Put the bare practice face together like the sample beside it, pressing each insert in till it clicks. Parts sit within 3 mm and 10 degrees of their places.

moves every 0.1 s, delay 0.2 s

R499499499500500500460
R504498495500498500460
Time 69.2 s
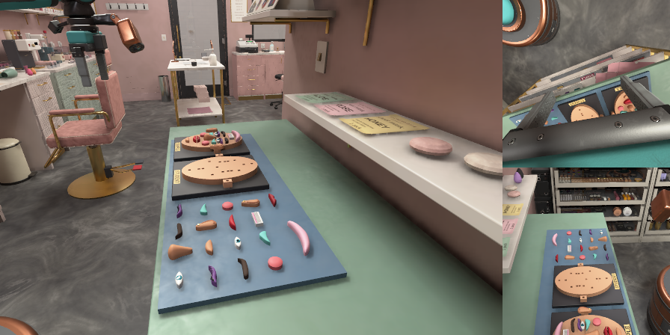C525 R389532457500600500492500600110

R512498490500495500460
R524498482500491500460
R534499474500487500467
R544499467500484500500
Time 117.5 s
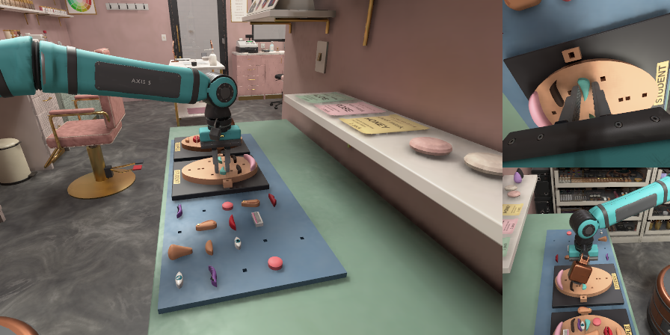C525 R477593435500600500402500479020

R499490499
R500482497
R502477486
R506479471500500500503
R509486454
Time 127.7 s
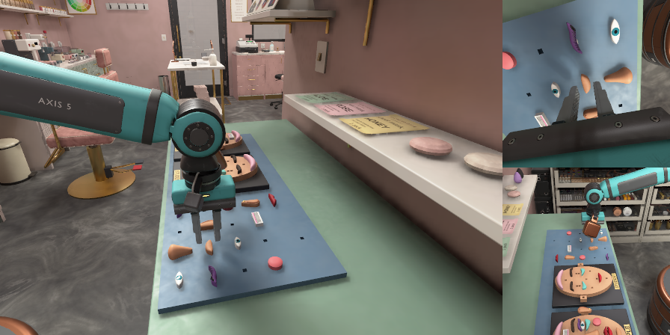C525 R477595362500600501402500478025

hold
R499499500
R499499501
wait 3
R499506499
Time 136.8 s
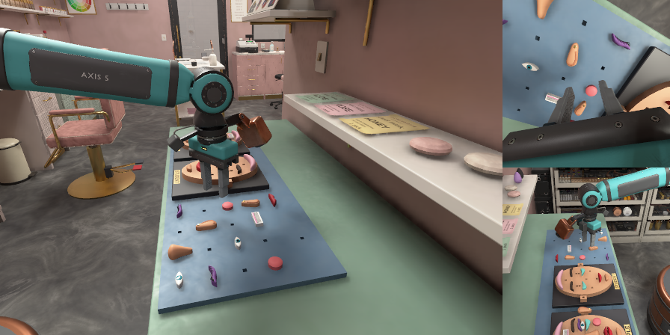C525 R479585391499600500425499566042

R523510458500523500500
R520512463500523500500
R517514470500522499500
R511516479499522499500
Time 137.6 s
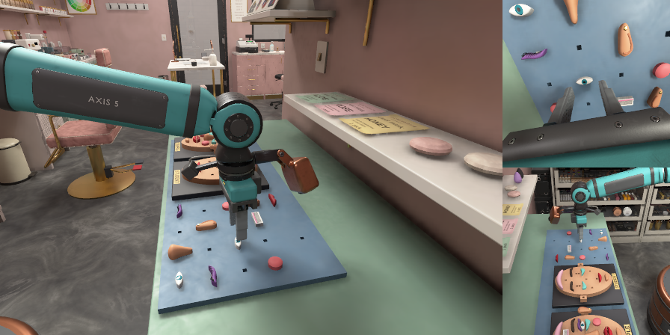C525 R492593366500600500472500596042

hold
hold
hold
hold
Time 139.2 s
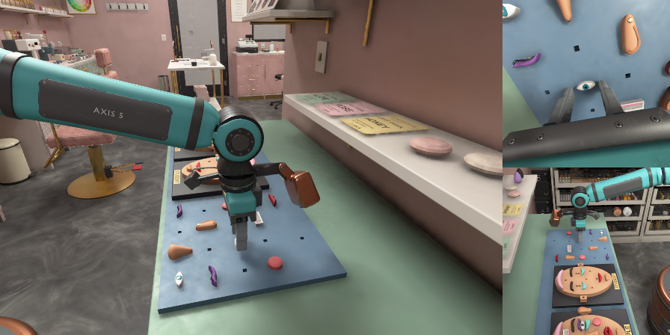C525 R492599366500600500477500597042

R499500500
hold
hold
R499499500500500500460
R499499499500500500460
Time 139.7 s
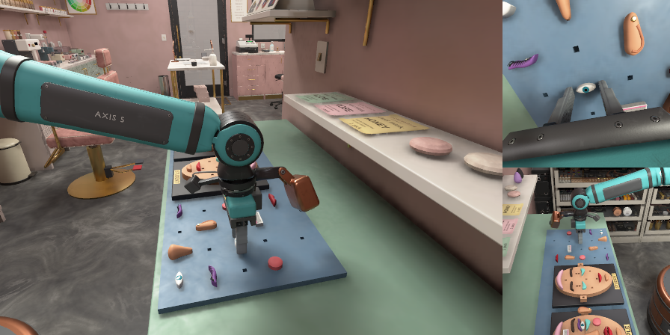C525 R492601366500600500477500597042

R499499499500500500460
hold
hold
hold
R499489500
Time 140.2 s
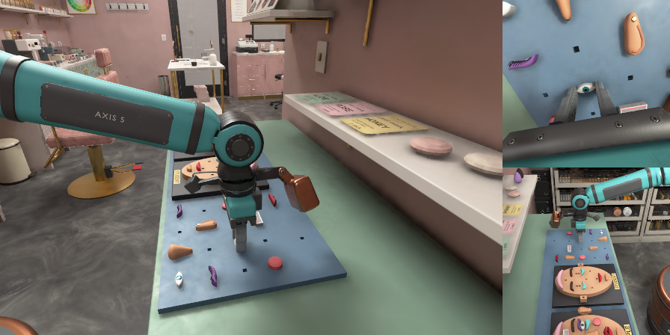C525 R492601366500600500477500597031

R499478501
R498466508
R496462518
R493463535
R490467549
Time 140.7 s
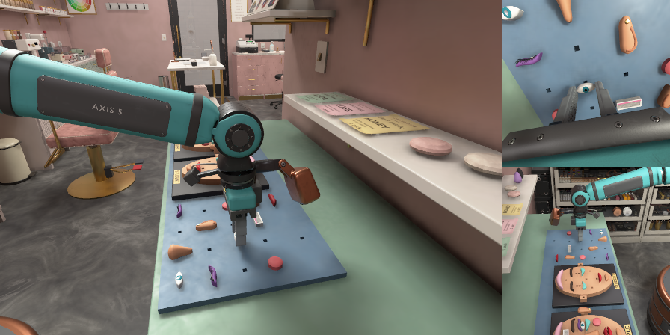C525 R492595367500600500477500597031

R487476559
R487484564
R486492566
R486496567
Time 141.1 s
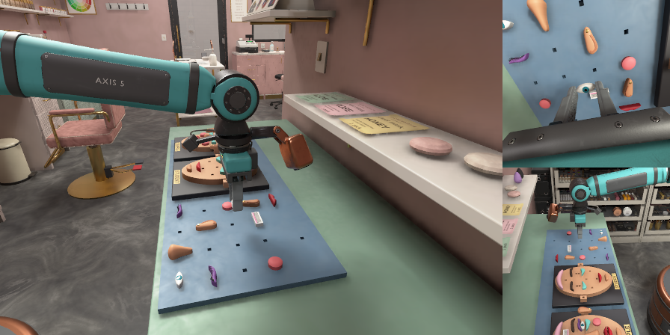C525 R490584382500600499477501597031

R486499567
R486499567
R486499566
R486498566
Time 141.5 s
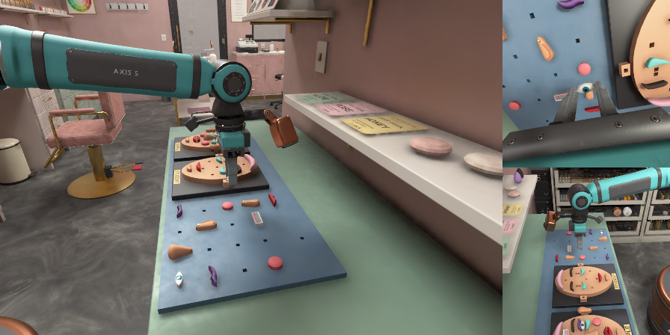C525 R486582405500600499477501597031

R486499566
R487498566
R487501562
R488502556
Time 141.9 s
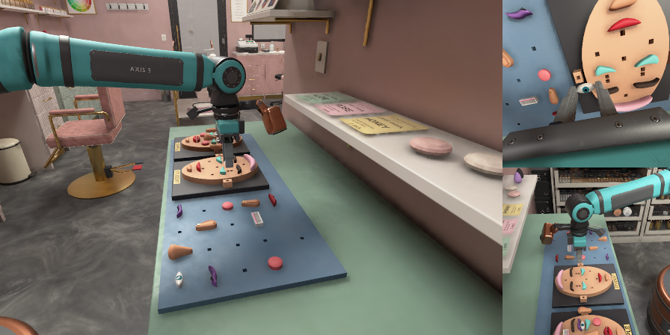C525 R482582429500600499477501597031

R491506543
R493507531
R496506516
R498502507
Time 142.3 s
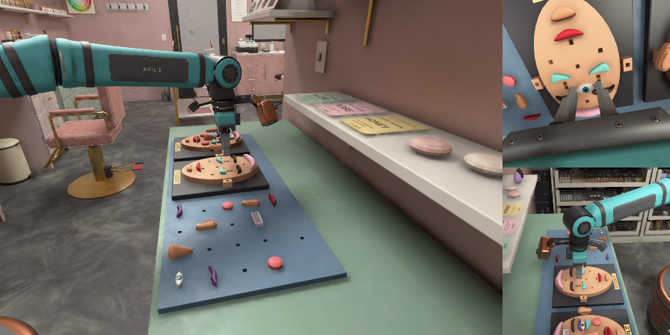C525 R479583449500600499477501597031

hold
R499498499
hold
hold
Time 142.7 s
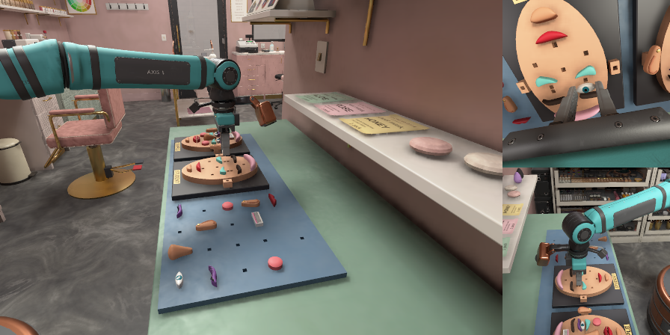C525 R478585454500600500477500597031

hold
hold
R499498498
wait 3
R500506499
R499514499
R499517499
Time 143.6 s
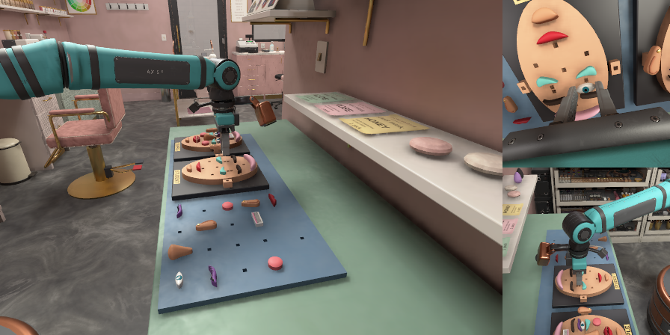C525 R478585454500600500477500597031

R499514498
R499507499
hold
hold
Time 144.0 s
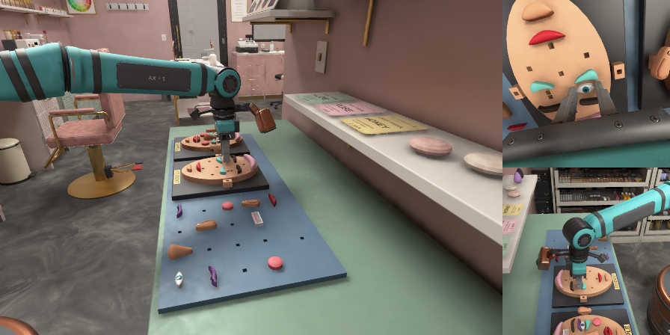C525 R478591454500600500477500597031

hold
R499506499
R499513499
R499513498
R499510498
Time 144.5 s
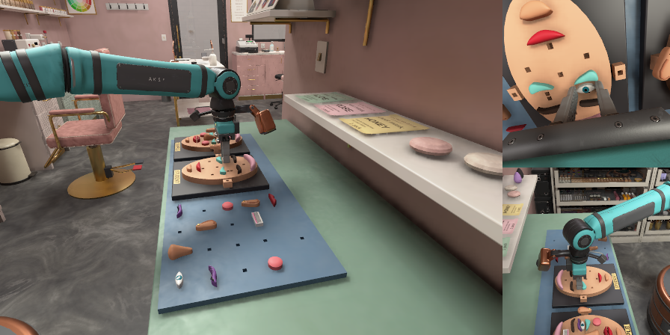C525 R478592454500600500477500597031

R499505498
R499499498499500500510
R499498498499500500506
hold
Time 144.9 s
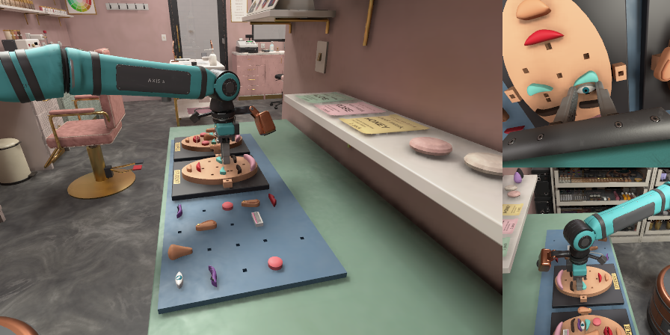C525 R478593454500600500477500597031

hold
hold
hold
hold
R499490499
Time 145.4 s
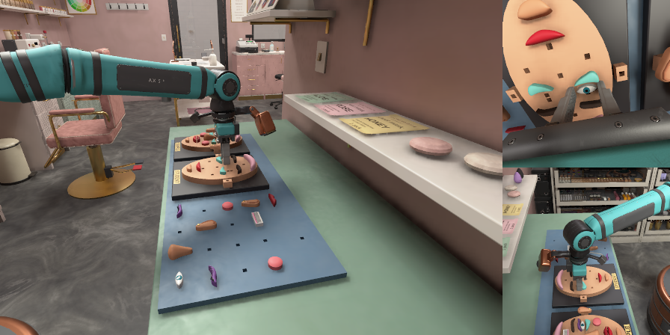C525 R478593453500600500477500597037

R499482497
R498477486
R497479471500500500505
R497485454
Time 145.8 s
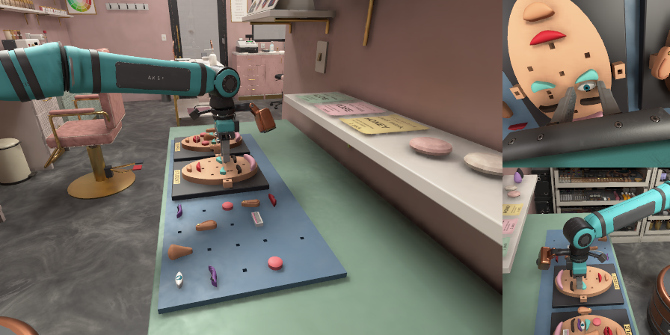C525 R478589453500600499477501597037

R496491442
R495495435
R494497432
R494498431
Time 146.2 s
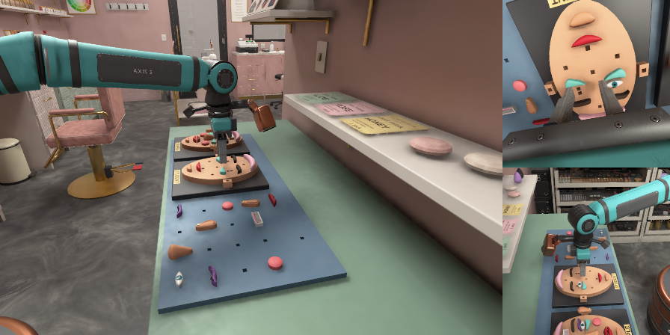C525 R477585437500600500477500597042

R494499432
R495499431500500500500
R494499431
R495498431
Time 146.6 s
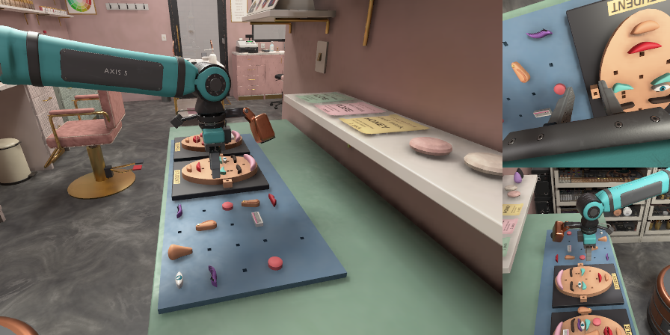C525 R474585414500600500477500597042

R494498432
R495498432
R495499432
R495499431
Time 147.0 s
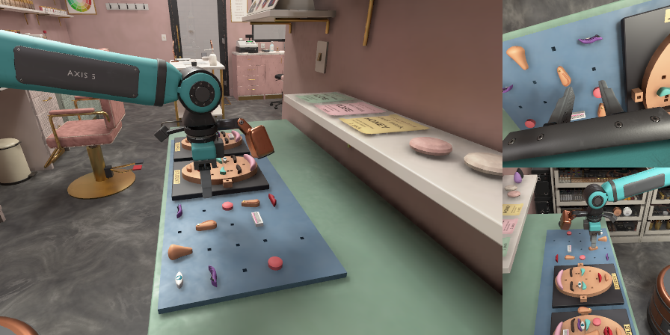C525 R472585390500600500478500597042

R494501432
R494503432
R494508434
R495512439
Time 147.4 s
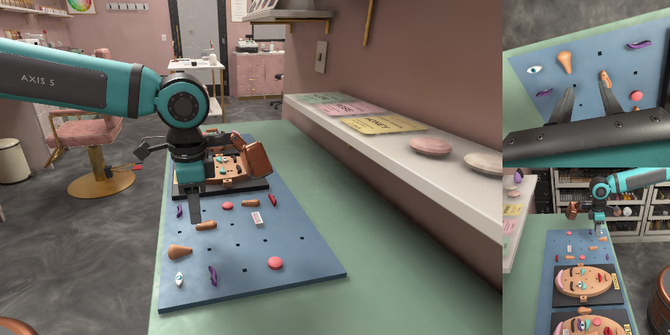C525 R469585364500600500477500597042

R496517446
R497520461
R498519474
R498513488
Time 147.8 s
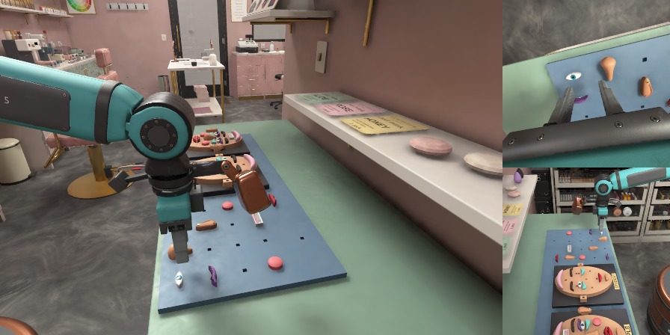C525 R468590346500600500478500597042

hold
hold
hold
hold
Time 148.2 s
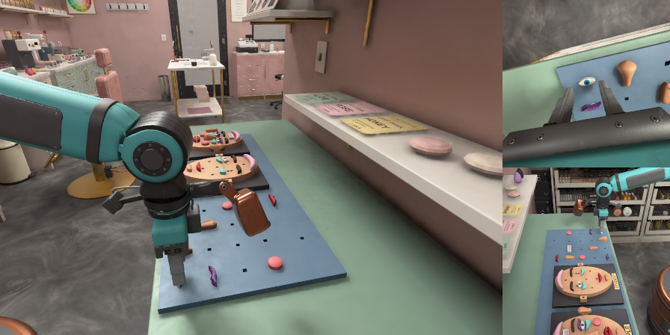C525 R467595341500600500478500597042

R499499500
hold
R499500501
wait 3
R499506500
R499513500
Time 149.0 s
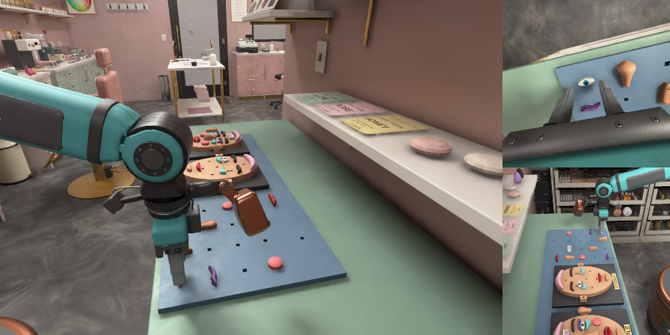C525 R467595342500600500477500597042

R499517500
R499514500
R499507500
hold
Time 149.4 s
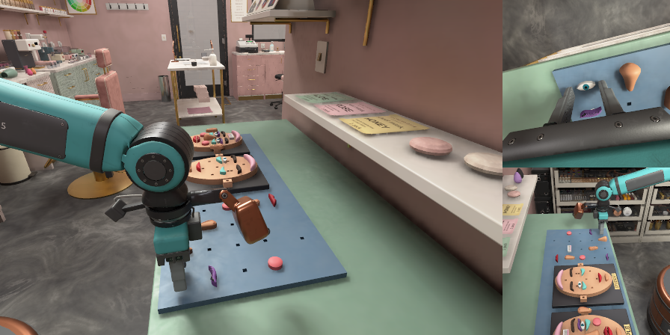C525 R467599342500600500477500597042

hold
hold
R499499500500500500460
R499499500500500500460
R499499500500500500461
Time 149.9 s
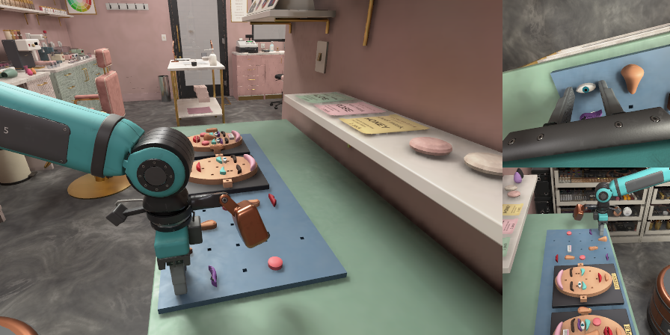C525 R467601342500600500477500597042

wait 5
R500490500
R500479501
R500468507
R501462517
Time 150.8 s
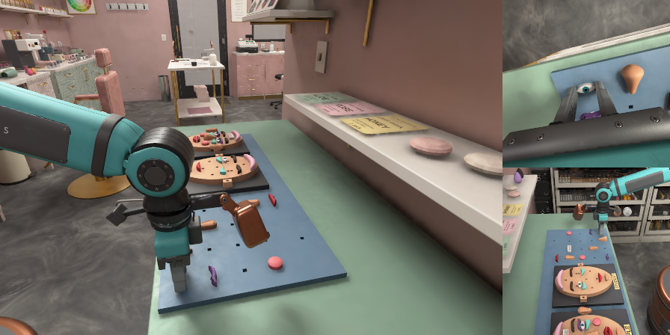C525 R467600342500600500477500597031

R503463532
R505467546
R507476557
R507484563
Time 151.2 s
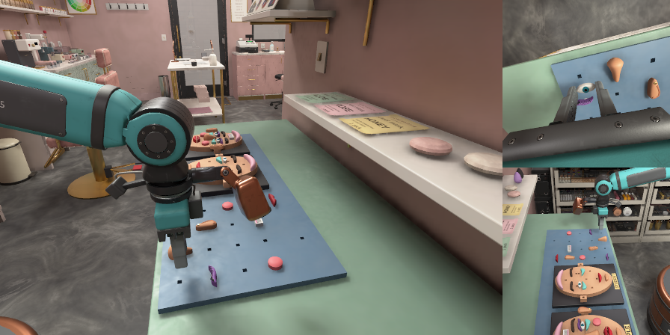C525 R468589347500600500478500597031

R508492565
R507496565
R507498565
R507499565
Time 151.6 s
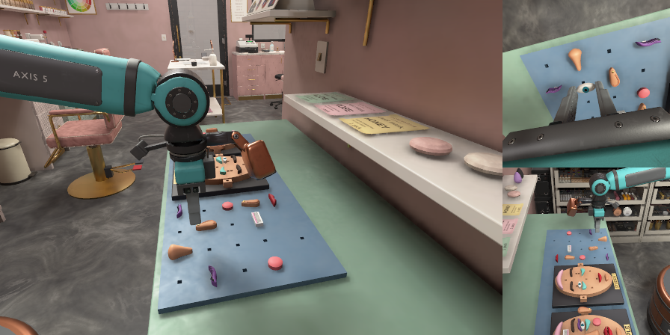C525 R471582367500600499477501597031

R507498565
R508499565
R508499565
R508499564
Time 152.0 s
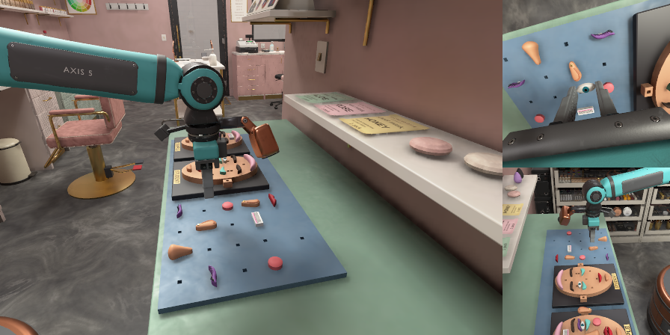C525 R475582393500600499477501597031

R507499564
R507499563
R506500560
R506503553
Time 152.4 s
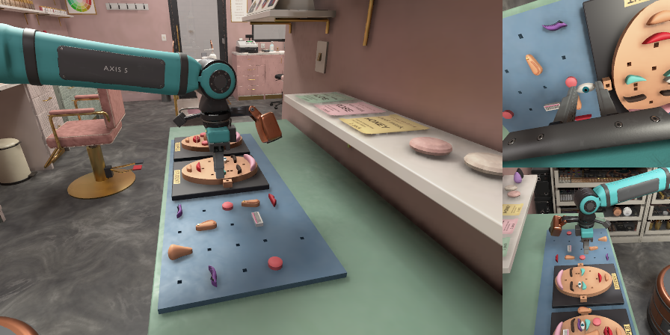C525 R479582413500600499478501597031

R505506541
R503507529
R501505516
hold
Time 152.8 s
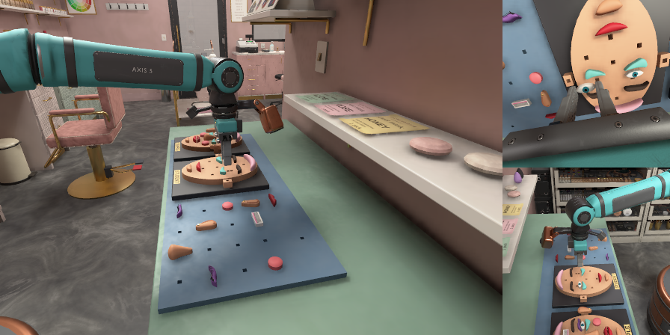C525 R482583433500600499477501597031

hold
hold
hold
hold
R500499498
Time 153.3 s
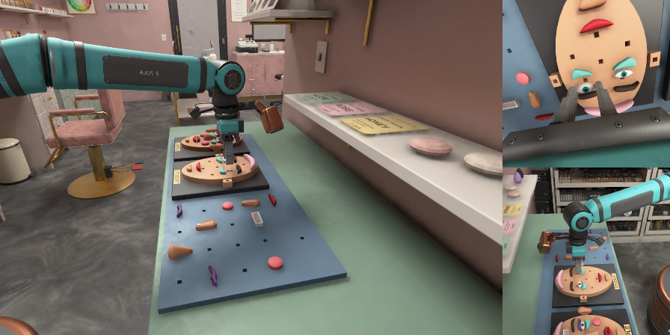C525 R482585437500600500477500597031

R500498498
hold
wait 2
R499507499
R499514498
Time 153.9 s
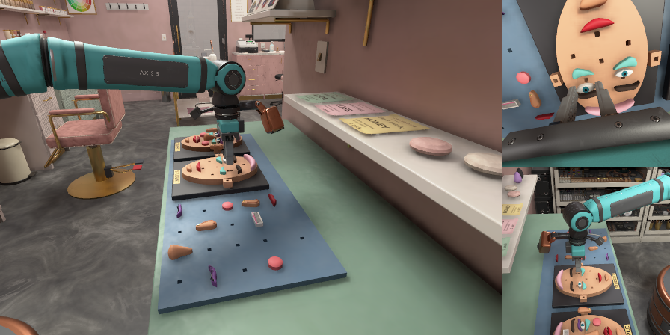C525 R482585437500600500477500597031

R499518498
R499514499
R499507499
hold
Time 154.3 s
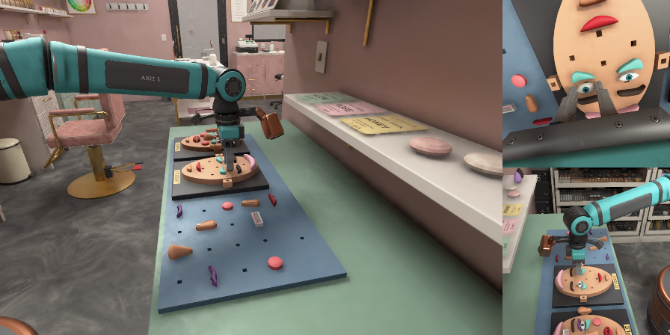C525 R482590436500600500477500597031

hold
hold
R499506499
R499512499
R499513499
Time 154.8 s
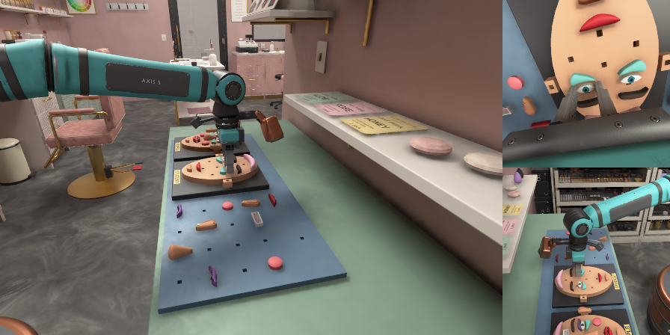C525 R482591436500600500477500597031

R499510498
R499505498
R500500498499500500510
R500498498499500500506
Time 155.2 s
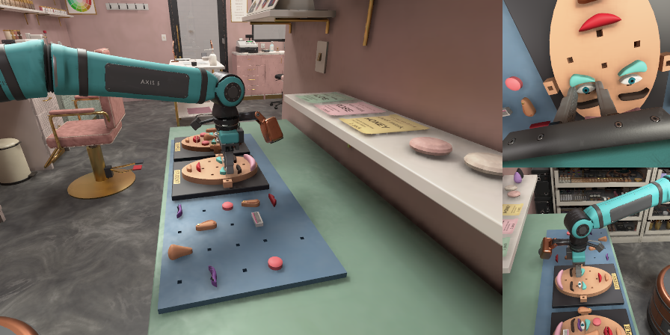C525 R482592437500600501478500597031

hold
R499497499
hold
hold
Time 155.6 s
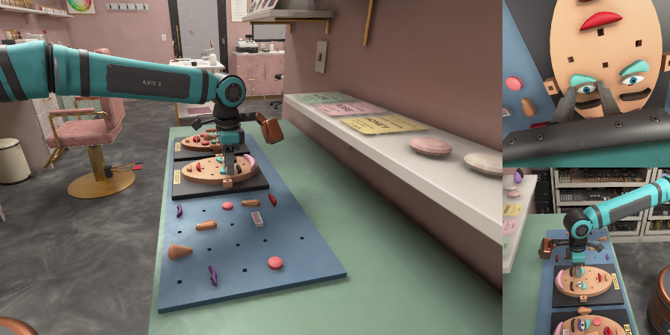C525 R483593436500600500478500597037

hold
R499490499
R498482497
R491477488500502500500
R484480476500503500519
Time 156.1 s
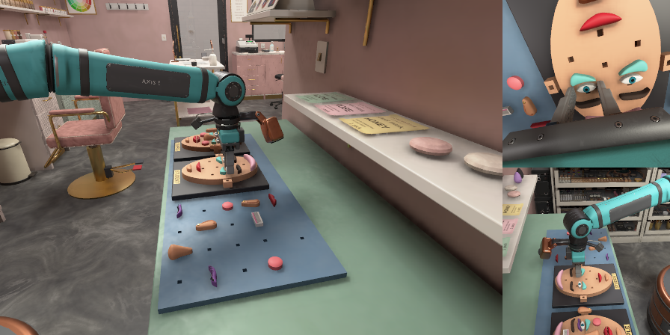C525 R482591436500600500478500597037

R474486461501505500500
R468491451501505500500
R464495445500506500500
R463497443500506500500
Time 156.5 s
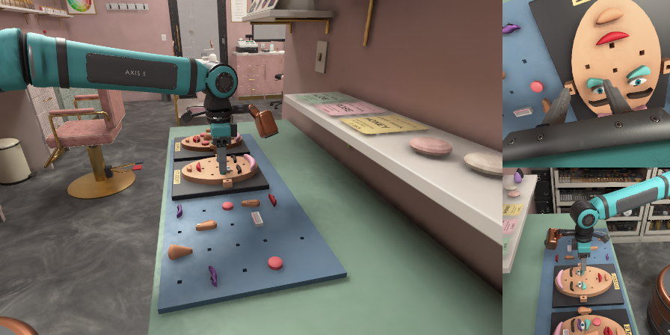C525 R476585428500600500481500598056

R462499443500506500500
R463501444500505500500
R466509450499505500500
R473518459499505500500
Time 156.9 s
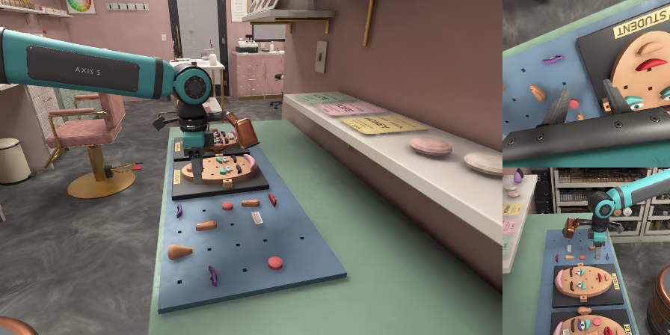C525 R463585409500600501489499599056

R482525473499504500500
R490524484500503500500
R495517493
hold
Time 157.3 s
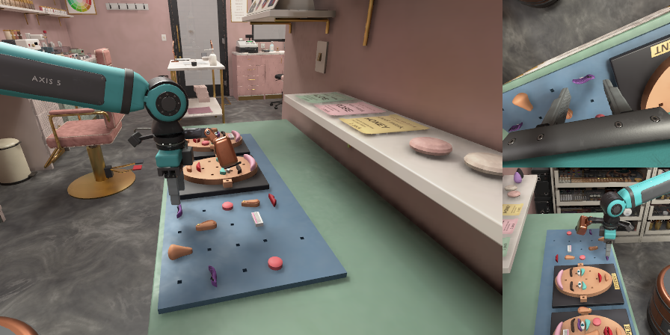C525 R454591396500600500494500600056

hold
hold
hold
R500506500
R500513500
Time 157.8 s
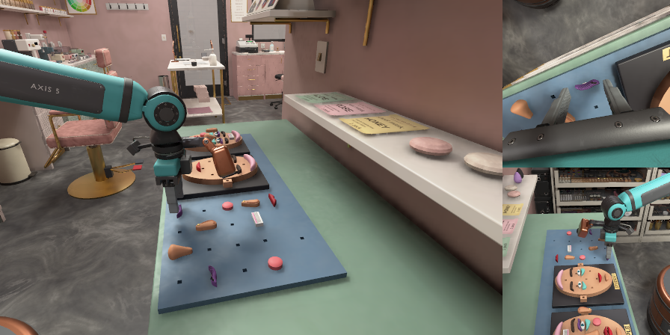C525 R453595395500600500495500600056

R499517500
R499514499
R499507499
hold
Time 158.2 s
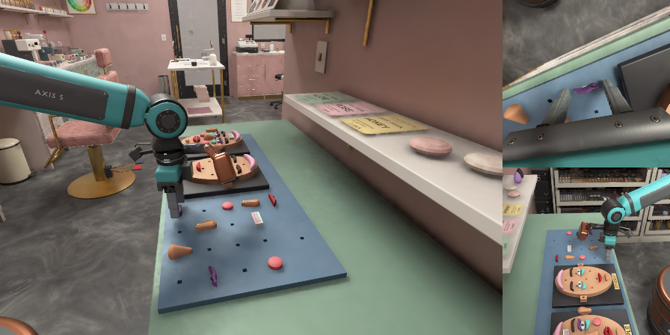C525 R453599395500600500495500600056

hold
hold
R499499499500500500460
R499499499500500500460
R499499499500500500460
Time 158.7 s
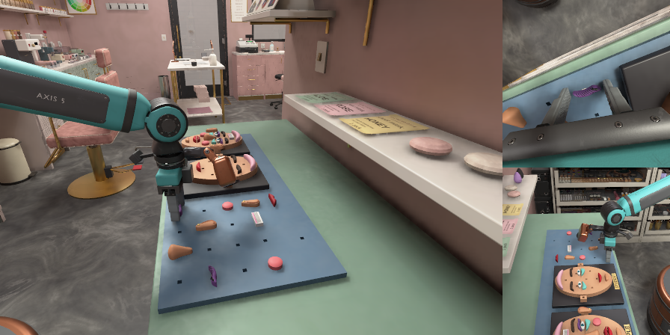C525 R453601395500600500495500600056

R499499499500500500490
R499499499500500500490
R499499499500500500490
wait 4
R500489499
R500478500
R501464504
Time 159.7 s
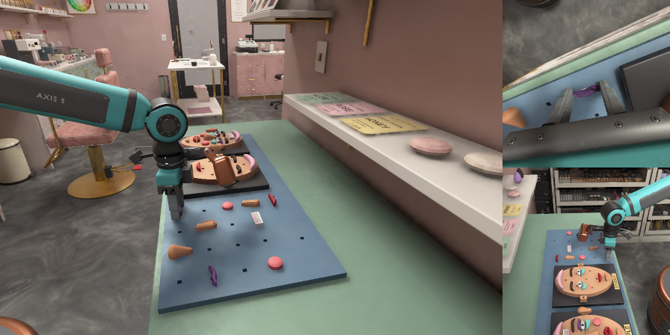C525 R453601395500600500495500600045

R504457511
R510458527
R517465543
R522478556
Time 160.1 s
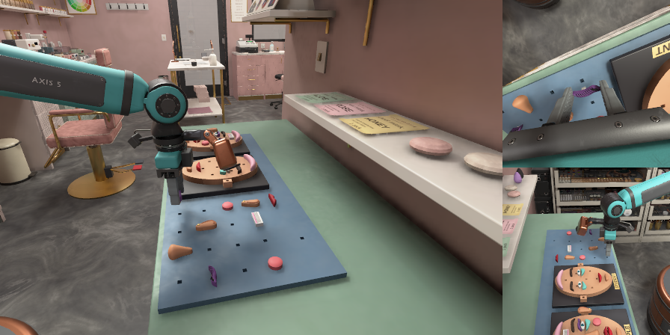C525 R454589397500600500495500600045

R525489563
R525497565
R526499566
R525499565
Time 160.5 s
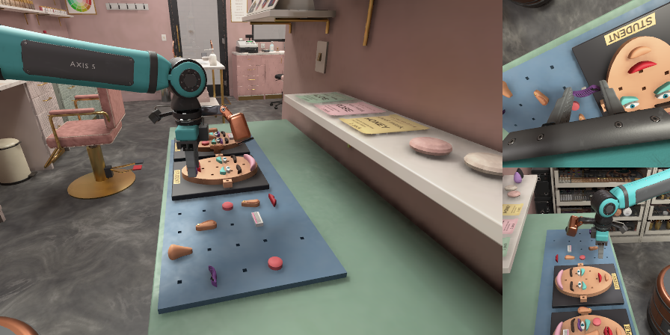C525 R463582416500600499495501600045

R525499564
R524501561
R522503556
R517506544
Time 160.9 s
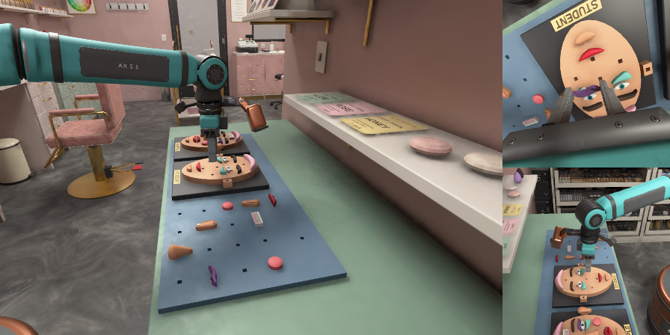C525 R473582439500600499495501600045

R512507531
R506505517
hold
hold
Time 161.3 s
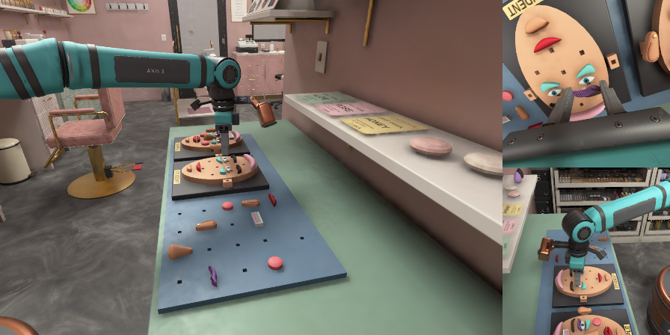C525 R479585455500600500495500600045

hold
R499506499
R499512499
R498513498
R497509498
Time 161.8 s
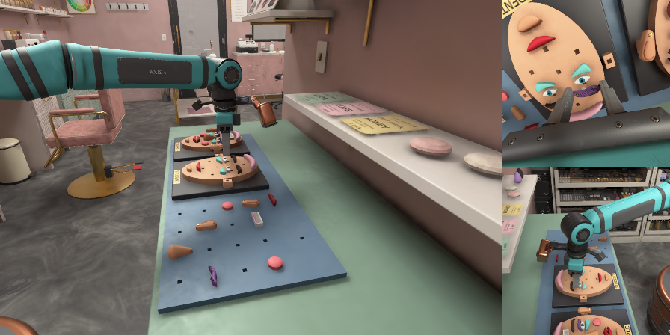C525 R480586455500600500495500600045

R497506498
R498507499
R498506499
hold
